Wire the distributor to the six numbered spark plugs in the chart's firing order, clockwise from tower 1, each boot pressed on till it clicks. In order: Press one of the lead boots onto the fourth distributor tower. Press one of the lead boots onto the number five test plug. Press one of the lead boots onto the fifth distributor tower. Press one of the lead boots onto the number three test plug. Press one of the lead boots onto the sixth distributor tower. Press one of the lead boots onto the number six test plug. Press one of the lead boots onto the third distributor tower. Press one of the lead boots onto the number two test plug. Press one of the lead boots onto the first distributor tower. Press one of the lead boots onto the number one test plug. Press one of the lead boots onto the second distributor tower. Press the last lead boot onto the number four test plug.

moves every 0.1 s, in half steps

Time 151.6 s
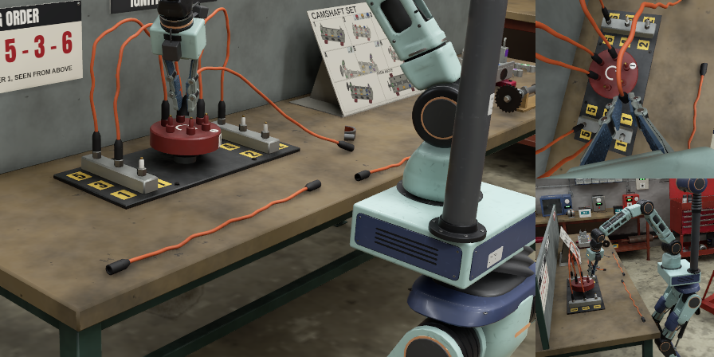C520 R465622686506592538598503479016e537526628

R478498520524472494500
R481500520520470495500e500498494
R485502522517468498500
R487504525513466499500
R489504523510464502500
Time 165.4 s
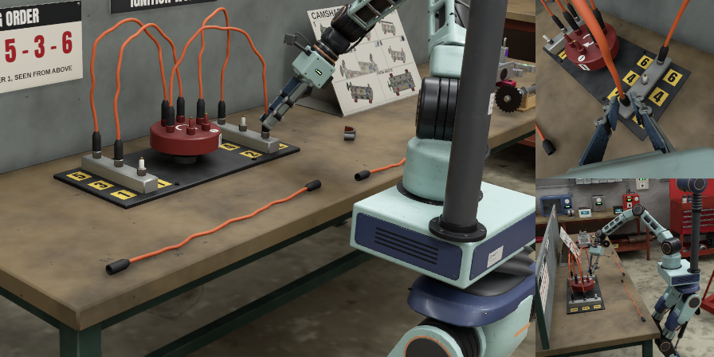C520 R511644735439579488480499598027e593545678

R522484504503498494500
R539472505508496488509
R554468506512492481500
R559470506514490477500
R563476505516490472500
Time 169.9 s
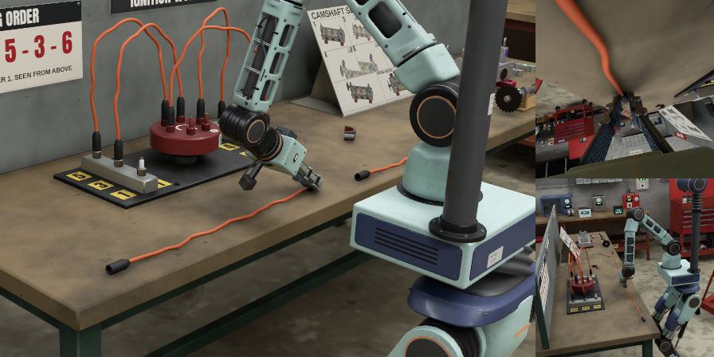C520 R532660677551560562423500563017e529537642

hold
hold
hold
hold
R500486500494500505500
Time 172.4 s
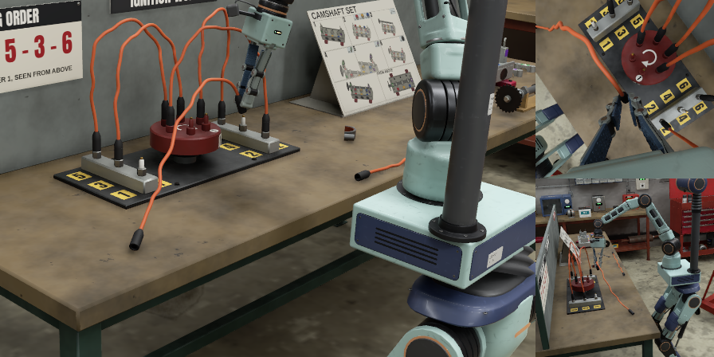C520 R496623702472595488454497589016e574523654

R474498516487526525500
R472500517487528525500
R472500514489528521500
R473500511492530518500
R473502508496532514500
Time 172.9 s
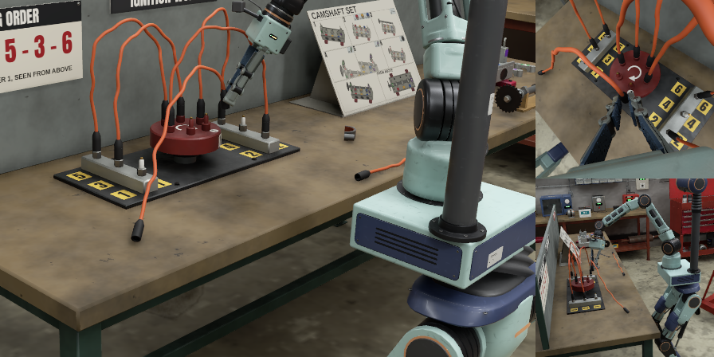C520 R488623706451587490480500598016e578525657

R474502507498534513500
R474504504499536511500
R474504504501536510500
R476504503500534508500
R479502503498528507500
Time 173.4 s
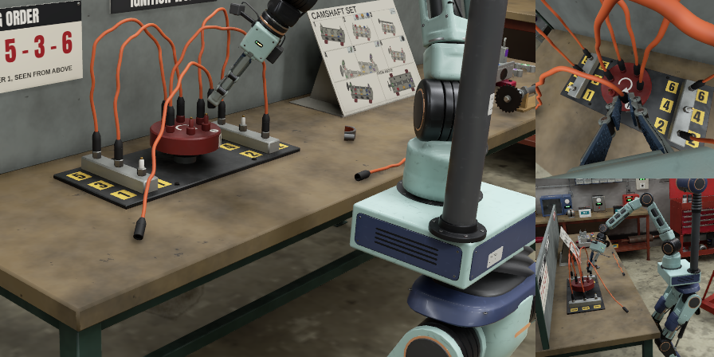C520 R481624707443582507512500599016e577522652

R483502502500520506500
hold
hold
hold
hold
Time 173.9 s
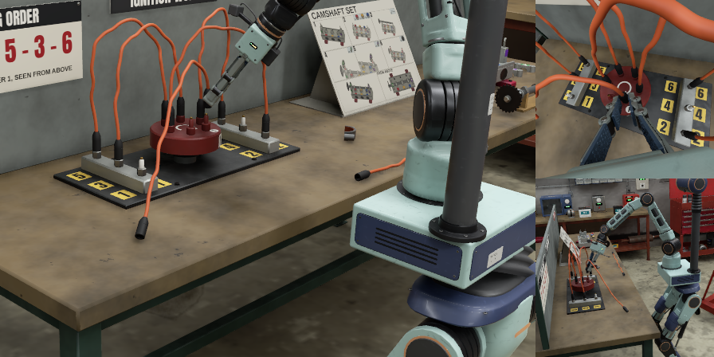C520 R480624707442581511518500598016e576521651

hold
R499506501
R497514500
R499518499
R500520497
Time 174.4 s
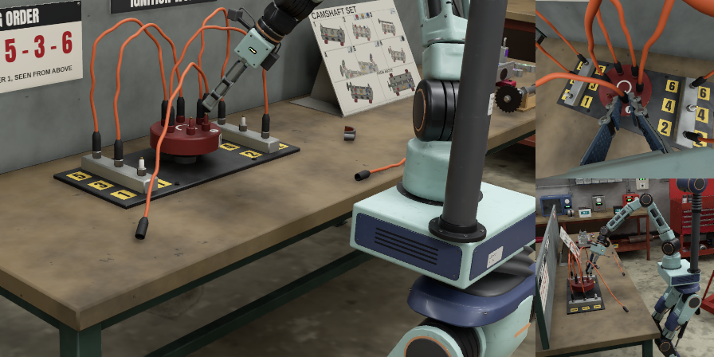C520 R479627707442581511518500598016e576522652

R500520500
R499520501
R500520500
R501522499
R501526499
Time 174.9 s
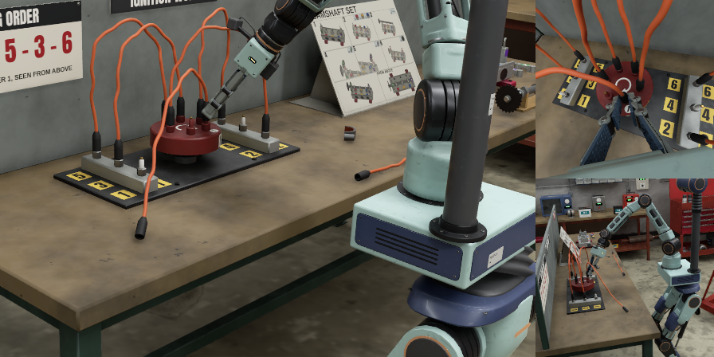C520 R479632707441580511518500598016e576524655

R500526500
R500528500
R500532500
hold
hold
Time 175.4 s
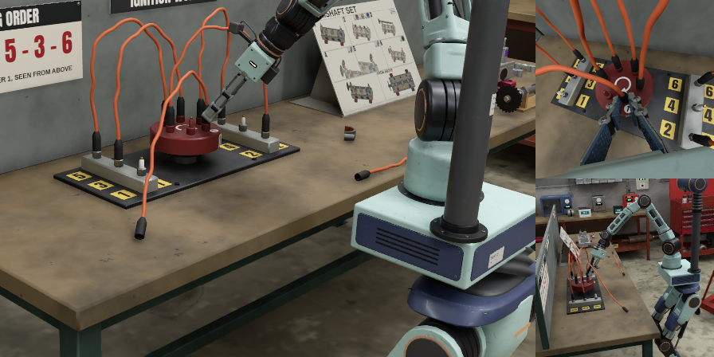C520 R479633707440579511518500598016e577525657

R500512500
R500502500
R500498500
R500496500
hold
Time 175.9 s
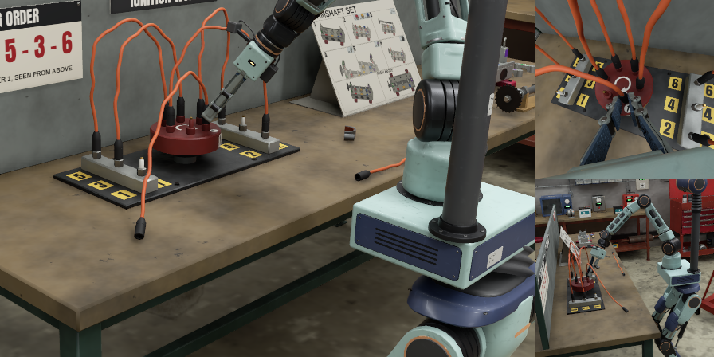C520 R479633707442581511518500598016e576525656

hold
hold
R500496500500502500511
hold
hold
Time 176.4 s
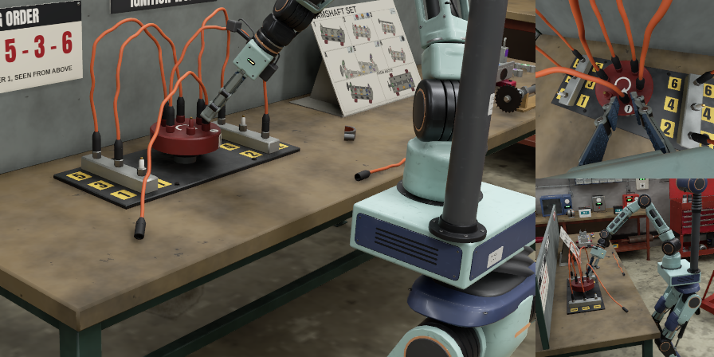C520 R479632707442581511519500598028e575524655

hold
R503500500
R514490495496502498500
R529478487494506497508
R538472471490510492500
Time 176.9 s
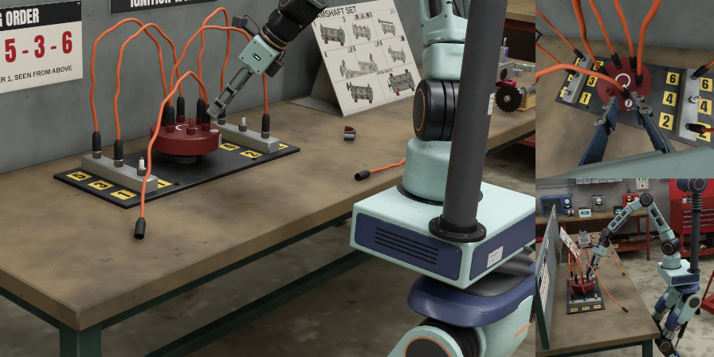C520 R483629705444582511522503597032e577522652

R539472451486516488500
R532480431484520485500
R524486416481522482500
R520490409480524481500
R518492403480524481500
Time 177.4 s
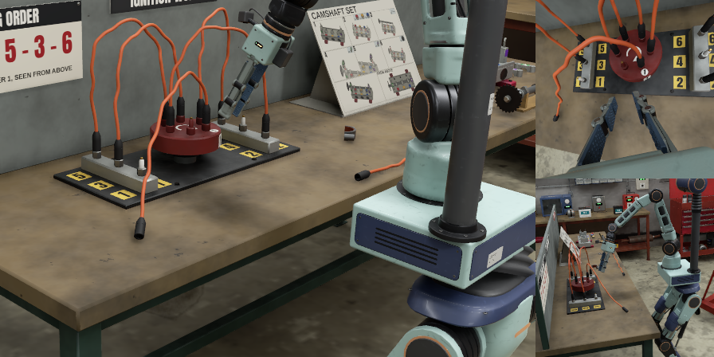C520 R490625687456590507540513591036e574514632

R516492402478524482500
R516494405477524480500
R515496403477526480500
R508498404478526479500
R494500406477524480500
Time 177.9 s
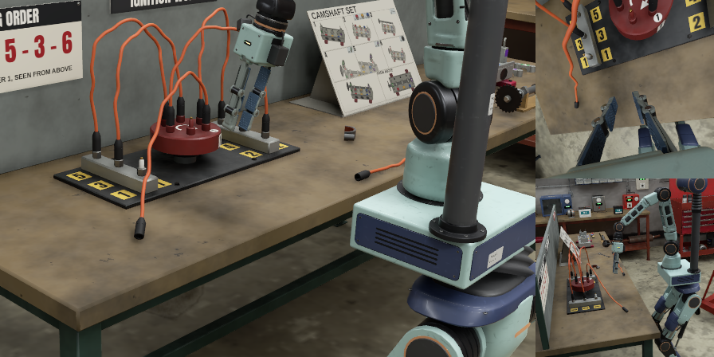C520 R494623658475597496565520573036e574511619

R476506411478524482500
R462514413478526482500
R453518415478526482500
R450518418478524482500
R449518417478524482500
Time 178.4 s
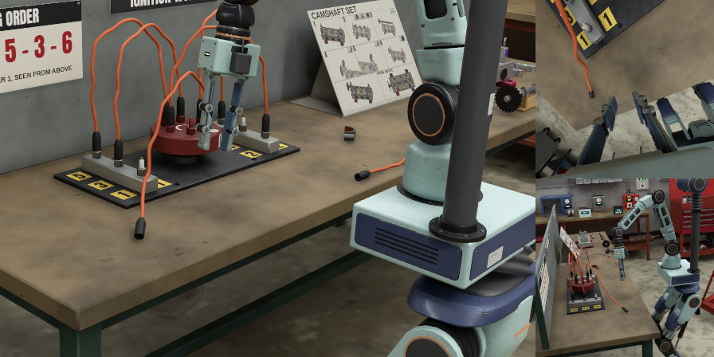C520 R483627635489597480583520552036e565514626

R448518418477526483500
R448520421477526483500
R446524425478526482500e433536536
R441528432480526483500
R435534448478526485500
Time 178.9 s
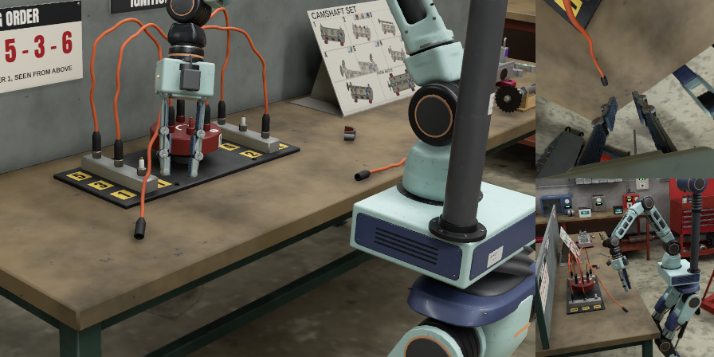C520 R468634615499593463596512527036e546523635

R432542467478524485500
R433552482481524485500
R440556490482522486500
R458550498486516491500
R474540504490512492500
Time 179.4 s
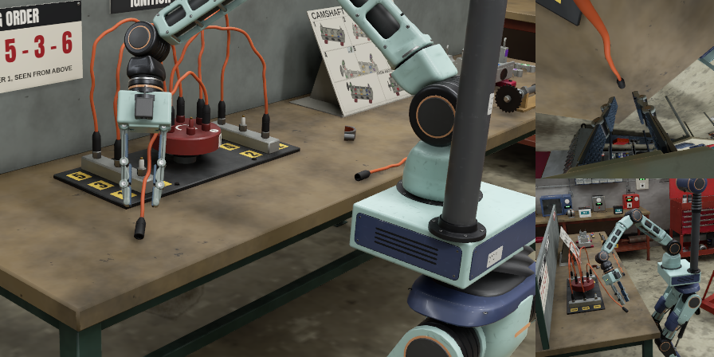C520 R453647611503585448600501508036e527541643

R488522505494508497500
hold
hold
hold
hold
hold
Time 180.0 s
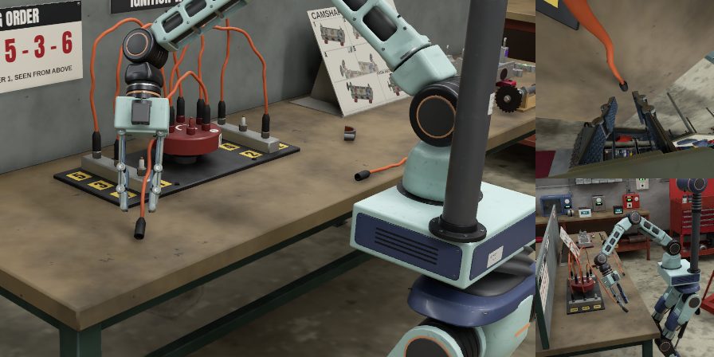C520 R452649612502584447600500505036e525543645

R501514499508502500490
R504530499517506501500
R504538496517506501500
R504536499511504501500
R501528499
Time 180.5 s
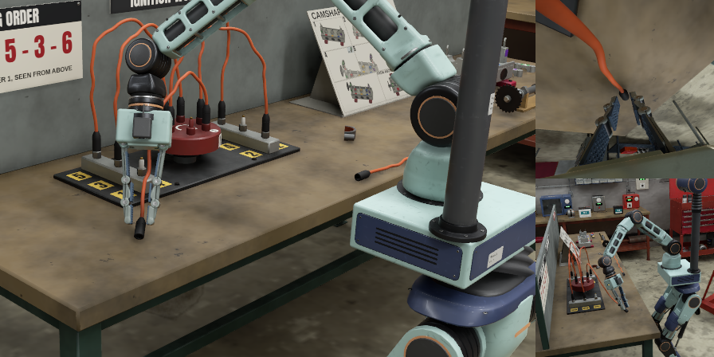C520 R453656611500590455600501501026e524542641

R501516499
R500506500
R500502500
R500500500500500500474
R500500500
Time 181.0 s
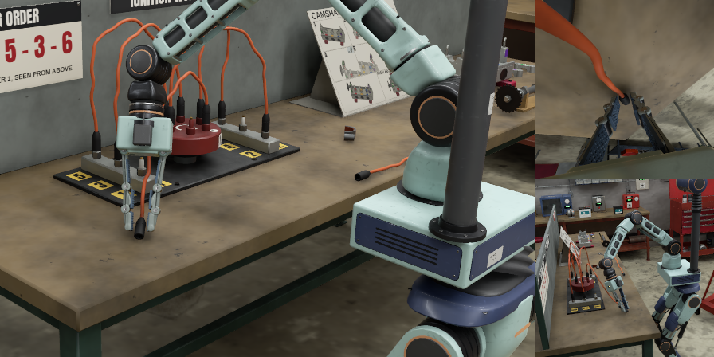C520 R453658611500590456600501501023e523543641

R500502500
hold
hold
hold
hold
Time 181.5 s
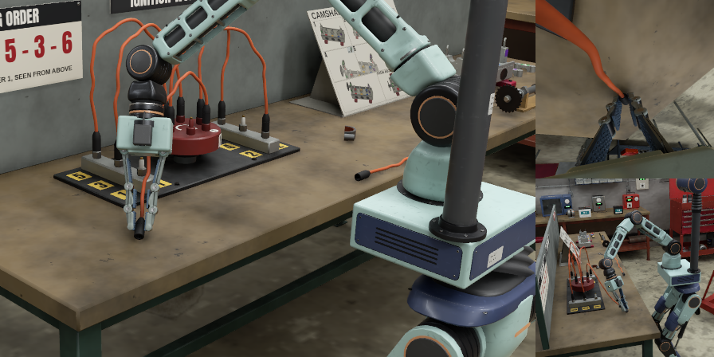C520 R453658611500590456600501501016e523543641

hold
R500482500508498500500
R499460501518498502500
R498442507525496504500
R499438520532496503500
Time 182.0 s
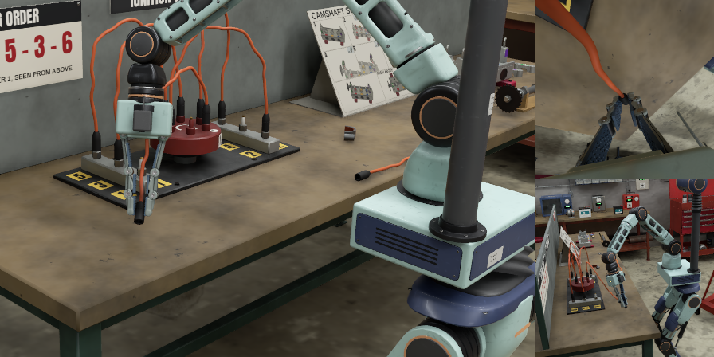C520 R453649612499595469600502503016e526536634

R497444535537496502500
R495454545537496502500
R494460554537496502500
R494464559538496503500
R496466558539496505500
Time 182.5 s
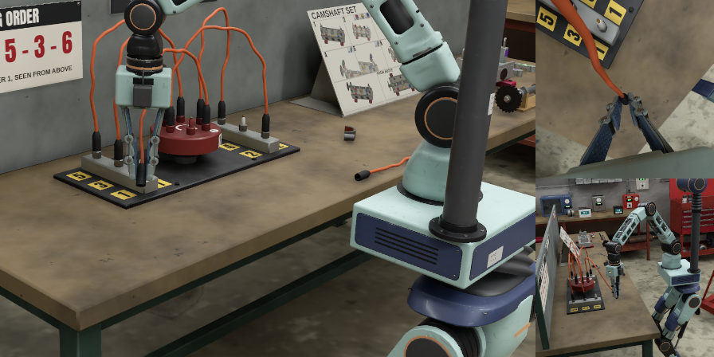C520 R451637626497600503600503508016e532528621

R496466558539496505500
R494470559540496502500
R493476561538496503500
R489490566538494503500e495502480
R491500570538494503500e487508485
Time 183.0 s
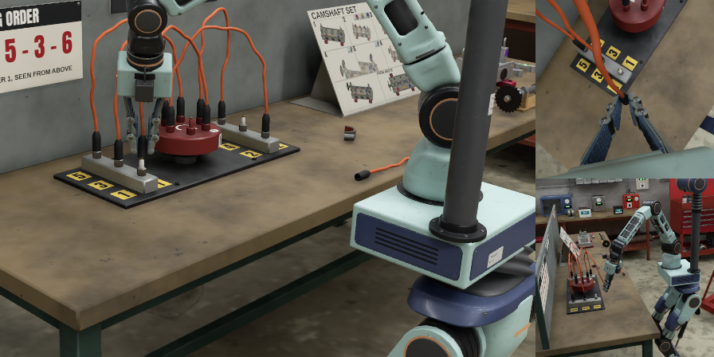C520 R450631643493592538599502513016e533526613

R488512576538496503500
R486518572535496503500
R491518559530496503500
R493514544521498503500
R496508522
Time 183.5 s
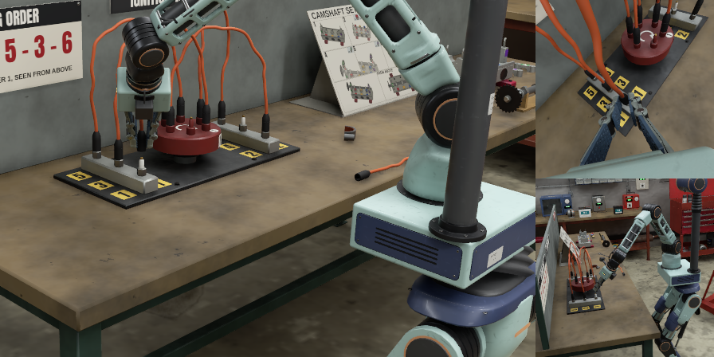C520 R447635658490580560599501516016e527530609

R498504507503500500500
hold
hold
R501506501
R501512501
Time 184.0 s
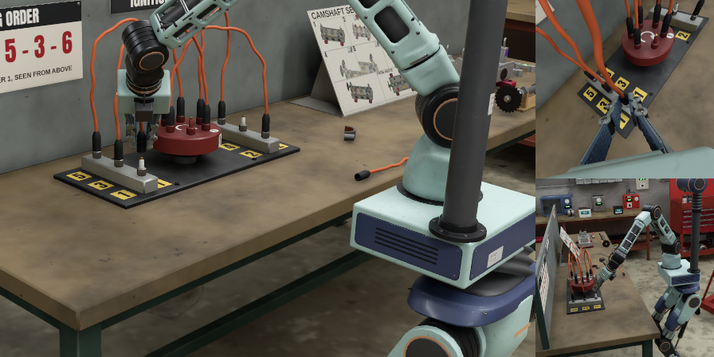C520 R447636659490579561599501516016e526531609

R501518501
R501522501
R501522501
R500520500
R499520499
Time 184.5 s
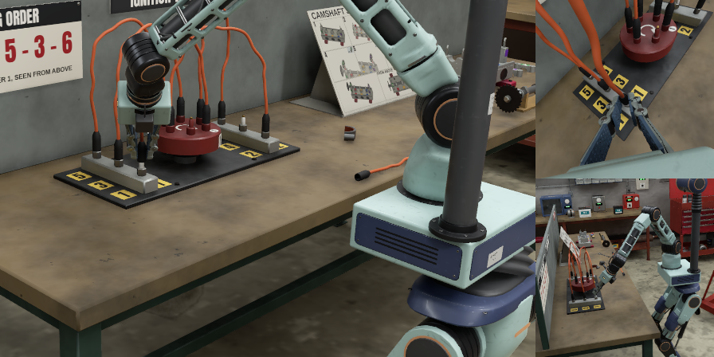C520 R447642659490579561599501516016e524533609

R500522500
R501526499
R500528500
R500528500
R500532500
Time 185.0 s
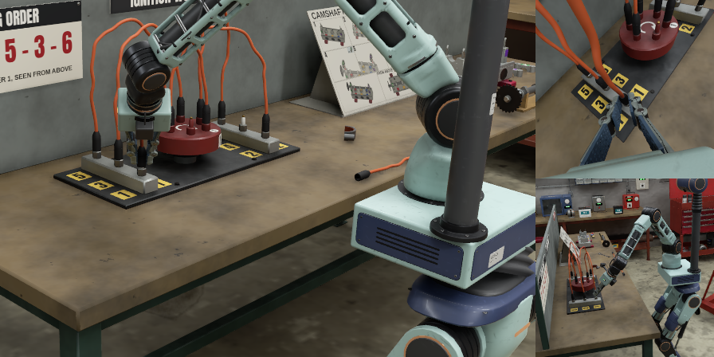C520 R447644659489578562599501516016e522534608

hold
hold
R500512500
R500502500
R501498499
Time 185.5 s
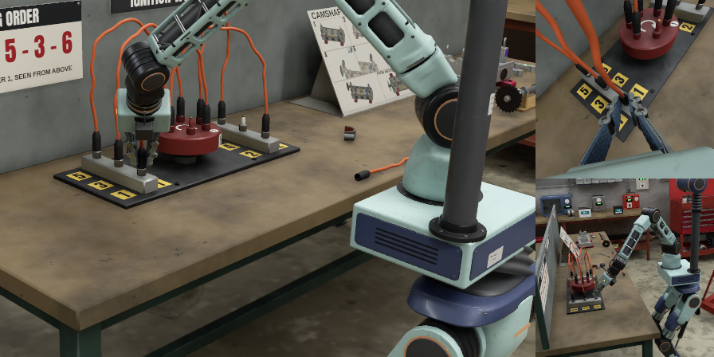C520 R447645659490578561599501516016e522535608

R501496499
hold
hold
R501496499500500500511
hold
hold
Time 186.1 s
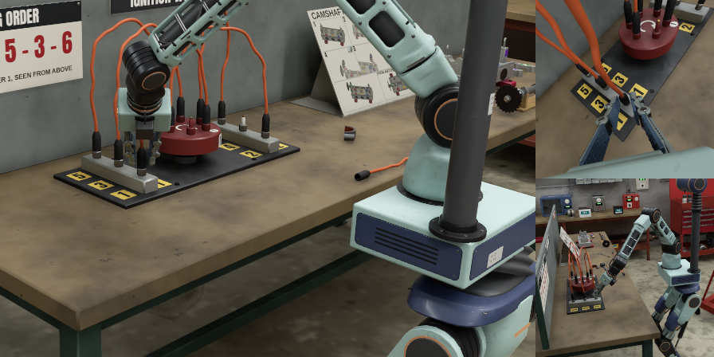C520 R447644659489579561599501516028e522534608

hold
R502494493497500500500
R504482478494502503500
R509470457490504504508
R519462437483508505500
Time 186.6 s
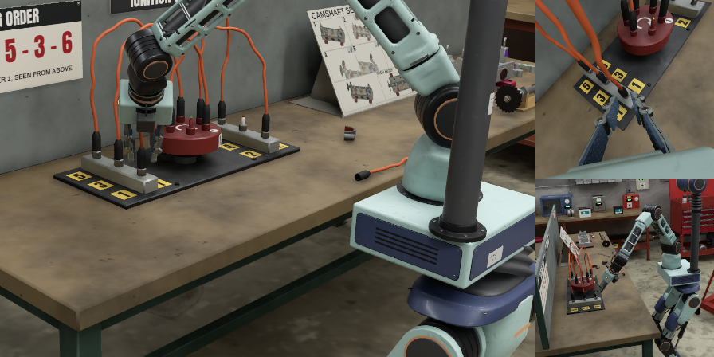C520 R449640652489582557599504514032e526531608

R530462441476510506500
R542470460471512507500
R557484492468514507500
R571492525467514508500
R578496551467514508500
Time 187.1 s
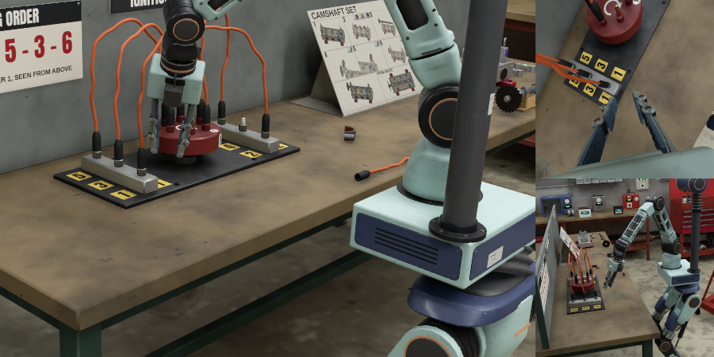C520 R463634649487593534599513500036e542520613

R583498562467514508500
R584500567467512508500
R586500568467512508500
R584502567467514505500
R586502565467514505500
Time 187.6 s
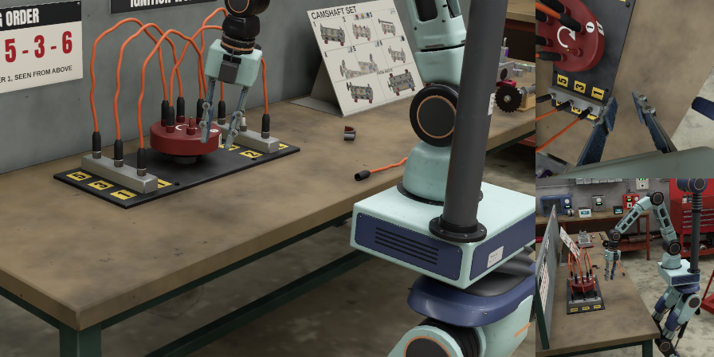C520 R484633665483598509597518485036e559515624

R586502565467514508500
R589504563467514508500
R588508556468512507500
R592512552470512508500
R597514548470512508500
